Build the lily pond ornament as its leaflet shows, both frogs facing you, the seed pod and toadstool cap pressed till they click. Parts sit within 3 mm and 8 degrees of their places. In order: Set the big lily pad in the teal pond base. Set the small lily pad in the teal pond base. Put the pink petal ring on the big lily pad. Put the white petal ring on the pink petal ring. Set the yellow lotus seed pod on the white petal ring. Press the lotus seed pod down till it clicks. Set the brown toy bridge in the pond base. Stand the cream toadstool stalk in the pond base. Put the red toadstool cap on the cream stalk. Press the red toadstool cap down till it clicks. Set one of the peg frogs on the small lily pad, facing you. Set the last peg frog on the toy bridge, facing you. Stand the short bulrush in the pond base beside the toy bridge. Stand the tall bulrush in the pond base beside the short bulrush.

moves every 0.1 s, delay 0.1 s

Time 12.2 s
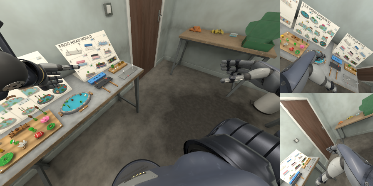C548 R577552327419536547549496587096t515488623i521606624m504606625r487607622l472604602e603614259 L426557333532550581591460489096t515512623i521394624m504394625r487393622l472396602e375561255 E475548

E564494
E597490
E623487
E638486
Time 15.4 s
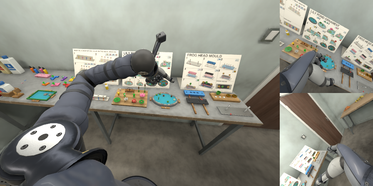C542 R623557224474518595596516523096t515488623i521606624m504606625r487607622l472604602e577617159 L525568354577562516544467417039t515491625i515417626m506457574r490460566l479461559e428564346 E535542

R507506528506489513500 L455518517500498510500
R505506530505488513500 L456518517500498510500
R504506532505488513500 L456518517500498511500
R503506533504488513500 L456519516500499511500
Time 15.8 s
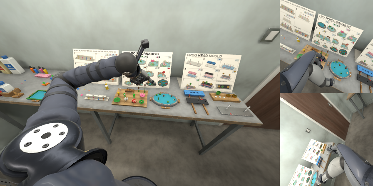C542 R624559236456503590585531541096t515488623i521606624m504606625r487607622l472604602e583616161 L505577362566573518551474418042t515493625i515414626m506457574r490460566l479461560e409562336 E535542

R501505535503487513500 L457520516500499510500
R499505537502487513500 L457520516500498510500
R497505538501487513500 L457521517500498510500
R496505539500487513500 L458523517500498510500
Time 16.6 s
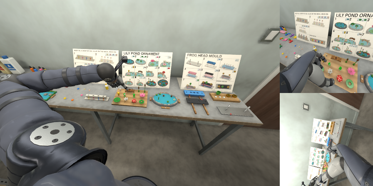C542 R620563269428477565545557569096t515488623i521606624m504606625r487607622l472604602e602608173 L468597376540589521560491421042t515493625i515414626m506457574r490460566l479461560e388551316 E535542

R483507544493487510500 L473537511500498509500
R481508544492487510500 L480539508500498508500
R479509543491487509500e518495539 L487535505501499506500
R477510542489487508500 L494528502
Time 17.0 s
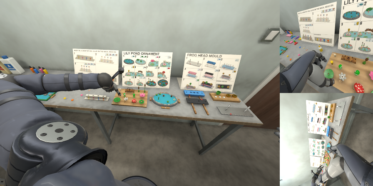C542 R612566287420471552520569569096t515488623i521606624m504606625r487607622l472604602e611604187 L456613380528594521563499422042t515493625i515414626m506457574r490460566l479461560e388552316 E535542

R475512541488488508500 L498519501
R474514539487489507500 L500512500
R473516536485489505500 L500506500
R473518534484490503500
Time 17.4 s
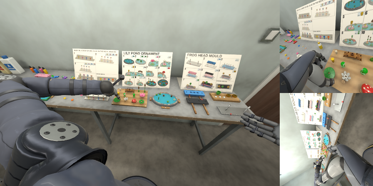C542 R601571304414470542500582557096t515488623i521606624m504606625r487607622l472604602e615602205 L455621380527594522562500422042t515493625i515414626m506457574r490460566l479461560e388553317 E535542

R474521532484492502500
R476523529483493501500 L500500499
R478525525482494500500
R481528521482495499500
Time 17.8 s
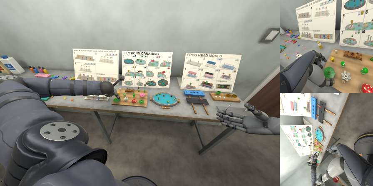C542 R590581317410478537491594534096t515488623i521606624m504606625r487607622l472604602e615600220 L455621380527594522563500422042t515493625i515414626m506457574r490460566l479461560e388553317 E535542

R485530518482497498500 L500500500
R489530515481498497500
R493529512482499495500
R497528509484500495500
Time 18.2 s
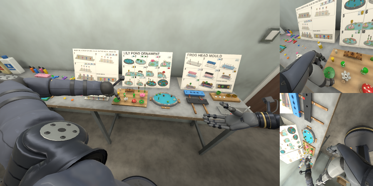C542 R584595325408491537493600507096t515488623i521606624m504606625r487607622l472604602e614597230 L455621380527594522563500422042t515493625i515414626m506457574r490460566l479461560e388553317 E535542

R499522506487501496500
R501516503491501497500
R501509501495500497500
hold
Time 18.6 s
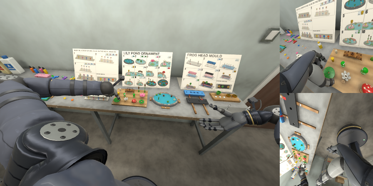C542 R584604327408503539499599490096t515488623i521606624m504606625r487607622l472604602e613595234 L455621380527594522563500422042t515493625i515414626m506457574r490460566l479461560e389553317 E535542

R500500500
hold
R500500500
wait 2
L499509498
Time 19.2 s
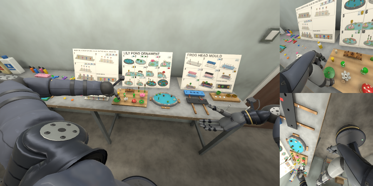C542 R584604327408504538500599489096t515488623i521606624m504606625r487607622l472604602e613595234 L455621380527594522563500422042t515493625i515414626m506457574r490460566l479461560e388553317 E535542

L498518496
L499520496
L500516498
L500509499
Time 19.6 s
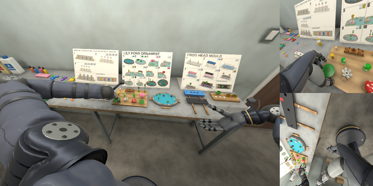C542 R584604327408504538500599489096t515488623i521606624m504606625r487607622l472604602e613595234 L455629379527594522563500422042t515493625i515414626m506457574r490460566l479461560e389555318 E535542

hold
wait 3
Lt500498500i500503500
Lt500497500i500504500
Li500504500
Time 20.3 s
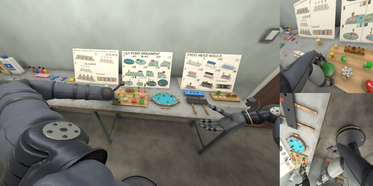C542 R584604327408504538500599489096t515488623i521606624m504606625r487607622l472604602e613595234 L455629379527594522563500422039t515491625i515417626m506457574r490460566l479461560e389555318 E535542

Lt500498500i500504500
Lt500498500i500504500
Lt500497500i500505500
Li500505500
Lt500497500i500505500
Lt500497500i499500500
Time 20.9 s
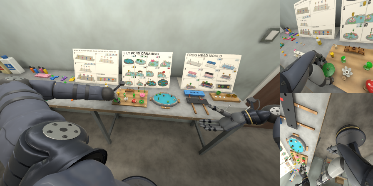C542 R584604327408504538500599489096t515488623i521606624m504606625r487607622l472604602e613595234 L455629379527594522563500422033t515487625i515423626m506457574r490460566l479461560e389555318 E535542

Lt500496500i500499500
Lt500496500
Lt500498499i500506499m500500499
L500499500t500496499i500510499m500500497r500500497l500500498
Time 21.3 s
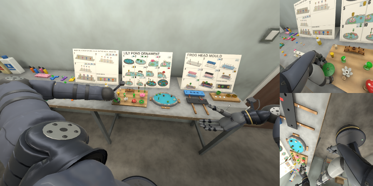C542 R584604327408504538500599489096t515488623i521606624m504606625r487607622l472604602e613595234 L455629379527594522563500422030t515484625i515422626m506457574r490460566l479461560e389555318 E535542

L502493500
L507486500t500495499m500500497r500500497l500500497
L520483500i501507499m500500497r500500497
L533485501t500493500i501505499m500500497r500500497l500500498
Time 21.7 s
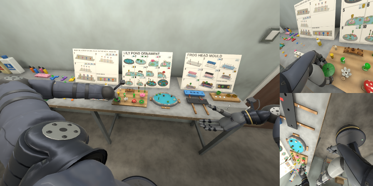C542 R584604327408504538500599489096t515488623i521606624m504606625r487607622l472604602e613595234 L457626379527594522563500422030t515486624i515425626m506457571r490460563l479461557e390556319 E535542

L544489502m500500497l500499498e526525527
L549492502
L551493501i501506499m500499498r500499498l500499498
L551496500
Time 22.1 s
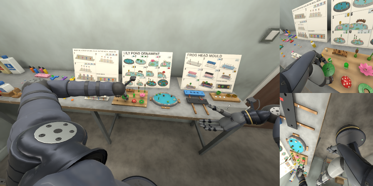C542 R584604327408504538500599489096t515488623i521606624m504606625r487607622l472604602e613595234 L476621379527594521563500422030t515485625i515424625m506457567r490460561l478460555e404568331 E535542

L551497501
L551497501
L551497501
L551497501e550511517
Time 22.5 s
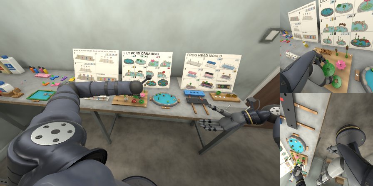C542 R584604327408504538500599489096t515488623i521606624m504606625r487607622l472604602e613595234 L498619380527594521563500422030t515485625i515425625m506456566r490459559l478459553e424577341 E535542

L551498501
L550498501
L546499501
L542499501
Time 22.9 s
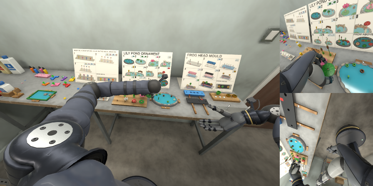C542 R584604327408504538500599489096t515488623i521606624m504606625r487607622l472604602e613595234 L520619381527594521563500422030t515485625i515425625m506456566r490459559l478459553e446581346 E535542

L532501500
L522502500
L511505500
L504506500t501494499r500499500e504500500
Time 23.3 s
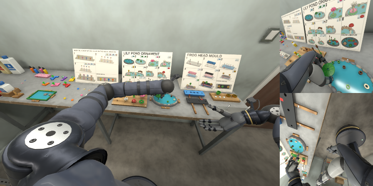C542 R584604327408504538500599489096t515488623i521606624m504606625r487607622l472604602e613595234 L532619381526594522563500422030t515485625i515425625m506456566r490459559l478459553e456582346 E535542

L500505500e500499500
hold
hold
hold
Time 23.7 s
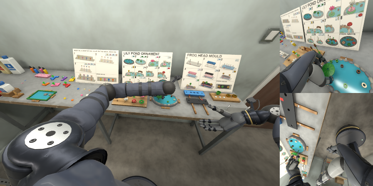C542 R584605327408504538500599489096t515488623i521606624m504606625r487607622l472604602e613595234 L533621381527594522563500422030t515485624i515425625m506456566r490458559l478459553e456582346 E535542

hold
L499501500499500500500
hold
L499502501499499501500
L499502501
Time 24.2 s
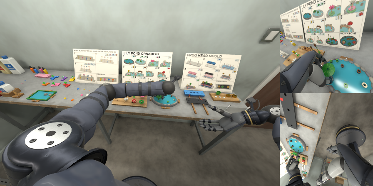C542 R584605327408504538500599489096t515488623i521606624m504606625r487607622l472604602e613595234 L533622381526594521563500422030t515485624i515425625m506456566r490458559l478459553e456583346 E535542

L500503501
L500506500
L500508500
L500510500
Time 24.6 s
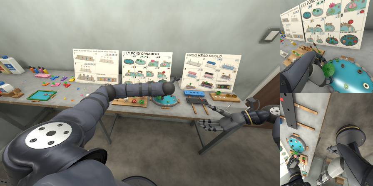C542 R584605327408504538500599489096t515488623i521606624m504606625r487607622l472604602e613595234 L533624382526594520563500423030t515485624i515425625m506456566r490458559l478459553e456584345 E535542

L500511500
L500511499
L500507499
hold
